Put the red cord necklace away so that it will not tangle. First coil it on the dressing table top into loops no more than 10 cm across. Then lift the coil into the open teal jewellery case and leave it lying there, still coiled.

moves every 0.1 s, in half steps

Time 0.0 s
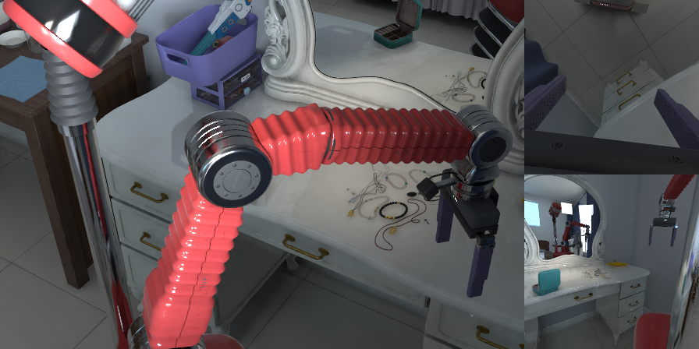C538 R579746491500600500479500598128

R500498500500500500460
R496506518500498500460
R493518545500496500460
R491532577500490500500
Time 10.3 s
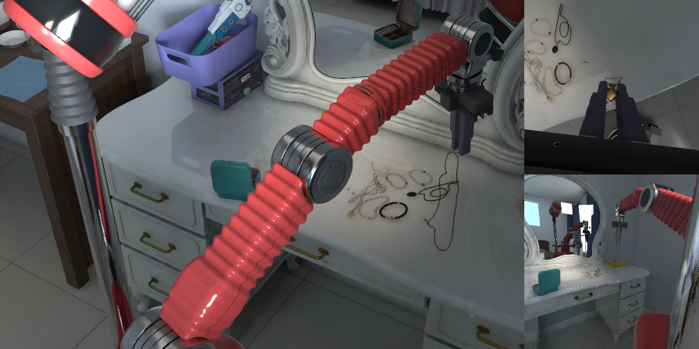C538 R597745576510599509544504410013

hold
hold
hold
hold
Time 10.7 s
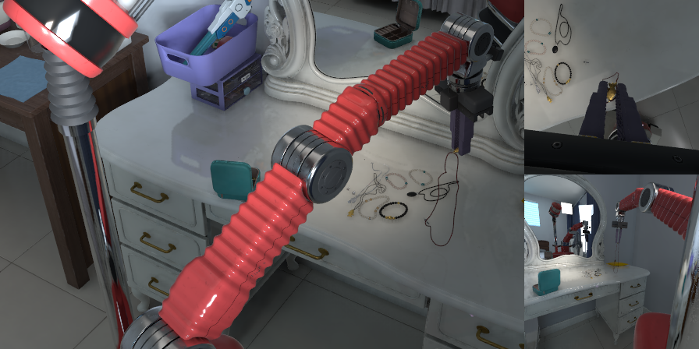C538 R597744576510599510544504410013

hold
hold
hold
R485516483492504510500
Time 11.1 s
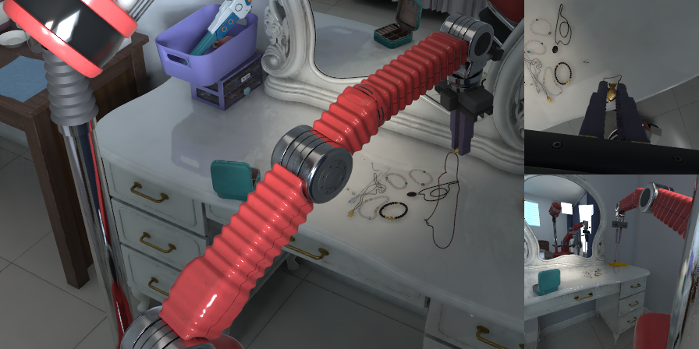C538 R597744576510599510544504410013

R472534464486512518500
R467550455486524518500
R470550456491538513500
R476558463496558507500
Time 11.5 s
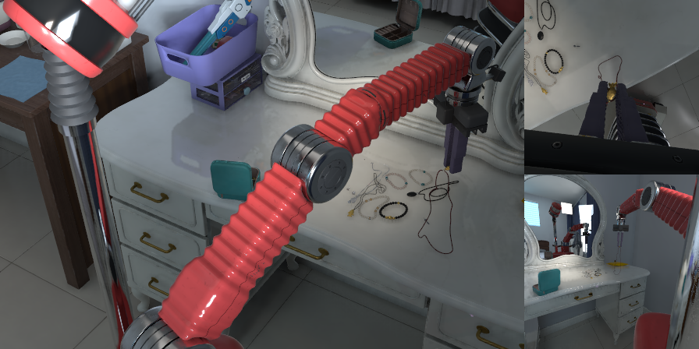C538 R592753569501600501529501404013

R484560469499578502500
R491552480500592500500
R497538488499600498500
R498528494500604500500
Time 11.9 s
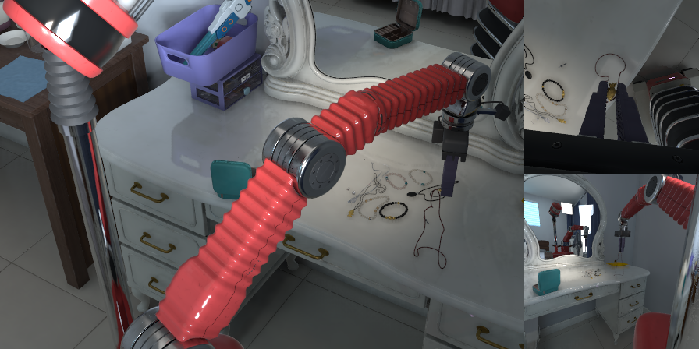C538 R590764564500600501470500405013

R495522497500604500500
R493518498500604500500
R492518500500602500500
R492516500500600500500
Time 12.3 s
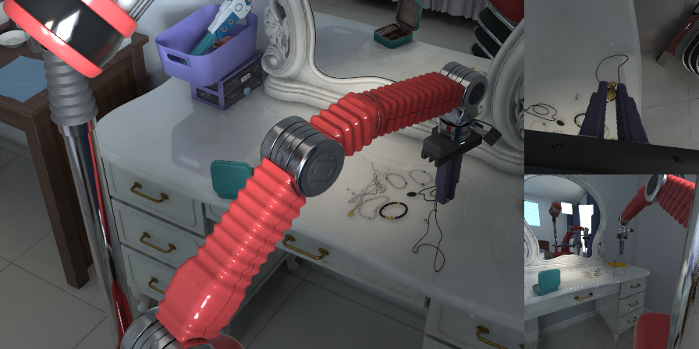C538 R589769564500600501415500448013

R490518503500600500500
R488516503500600500500
R489518505500600500500
R489518507500600500500
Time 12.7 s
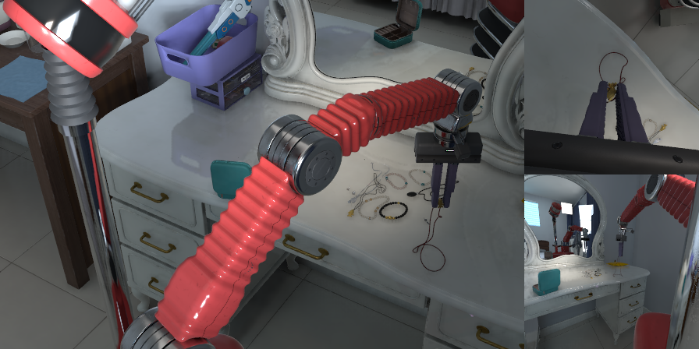C538 R587773564500600500401500514013

R489522507500600500500
R490524509500600500500
R490526509500600500500
R490528509500600500500
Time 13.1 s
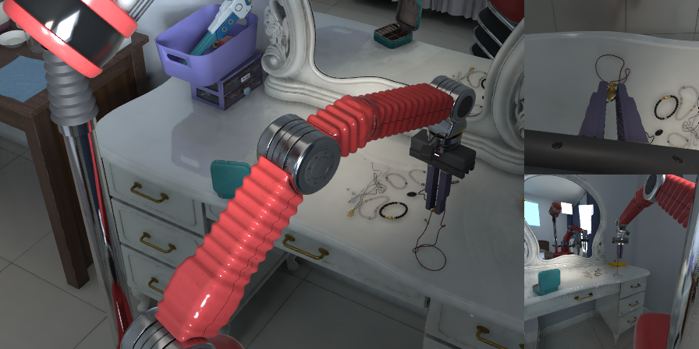C538 R585777566500600500427500568013

R492528510500600500500
R495528512500600500500
R497528513502600499500
R499528513502600499500
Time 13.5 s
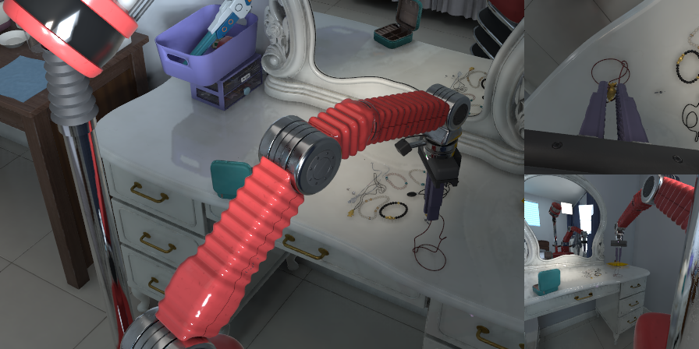C538 R584784568500600500496500600013

R501530512502602499500
R503534512500604500500
R507534511500606500500
R509536510500606500500
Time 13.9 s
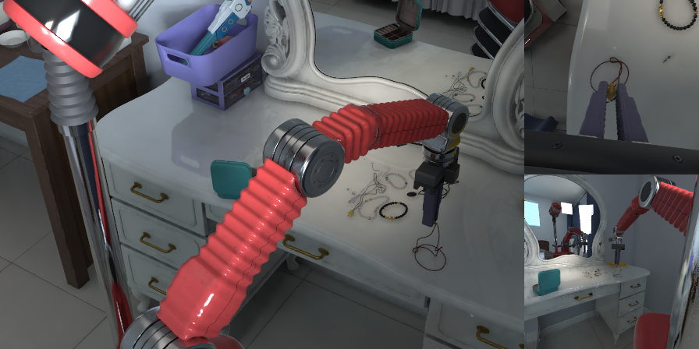C538 R584791571500600500562501578013

R508530506500586500500
R503516503501548498500
hold
hold
